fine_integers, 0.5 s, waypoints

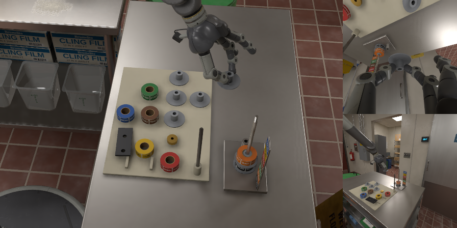R 736 -151 226, 37 -40 -84, 80 60 6, 18, tips 0 -22 176, 30 95 176, 0 20 178, -30 95 176. Base. Camera 233 -884 1137, 26 57 -78, 91 -41 1
73563,-15054,22608,11743,23008,-2680,1801,0,-2172,17558,3035,9526,17585,0,1959,17772,-3034,9489,17623,0,0,0

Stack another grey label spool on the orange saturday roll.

72514,-25967,28288,11805,22958,-2824,318,0,-1375,17226,3034,9395,17635,0,620,17280,-3034,9505,17607,3,0,-3
